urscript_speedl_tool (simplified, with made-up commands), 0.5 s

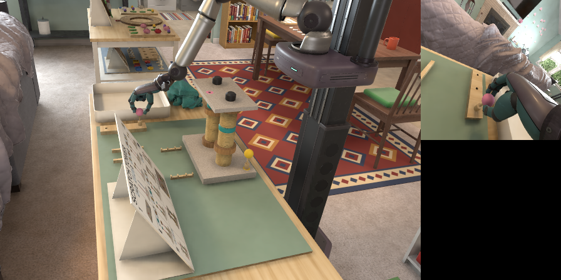R -247 671 1334, -20 98 0, -98 -20 3, 27, tips 15 25 124, 24 66 125, 6 67 125, -10 40 61, -21 40 55. Base. Camera 773, 4 51 86, 100 -8 0

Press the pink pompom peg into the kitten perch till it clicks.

speedl(in_tool([0.002, 0.034, -0.169, 0.00, 0.00, 0.00]), a=5)
rq_move(224)
set_thumb([0.001, 0.004, -0.001])
set_index([0.000, -0.003, -0.001])
set_middle([0.000, 0.000, 0.000])
set_ring([0.000, 0.002, -0.008])
set_little([-0.002, 0.001, -0.007])
set_base([0.000, 0.000, 0.000])
